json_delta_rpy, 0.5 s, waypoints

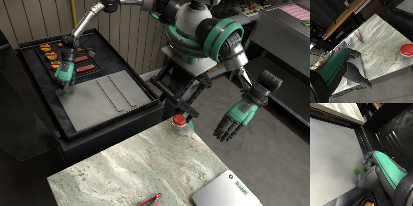R 647 -142 35, 0 0 -100, 76 65 0, 22, tips 17 21 106, 17 72 107, 7 44 74, -10 40 66, -21 39 59. L 322 496 193, 0 0 -100, -100 0 0, 96, tips 15 12 123, 21 -106 124, 4 -106 125, -13 -107 122, -28 -104 102. Base. Camera 943 668 848, -52 -46 -72, -76 64 14

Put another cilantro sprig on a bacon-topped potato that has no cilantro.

{"right": {"position": {"x": -1.7, "y": -1.0, "z": -25.1}, "rotation": {"roll": -0.1, "pitch": -0.2, "yaw": 0.5}, "thumb": {"thumb_x": 0.0, "thumb_y": 1.5, "thumb_z": 0.0}, "index": {"index_x": -0.1, "index_y": -0.3, "index_z": -0.1}, "middle": {"middle_x": 0.0, "middle_y": 0.0, "middle_z": -0.3}, "ring": {"ring_x": 0.0, "ring_y": 0.0, "ring_z": -0.5}, "little": {"little_x": 0.2, "little_y": -0.1, "little_z": -0.1}}, "left": {"position": {"x": -0.3, "y": -0.7, "z": 0.2}}}
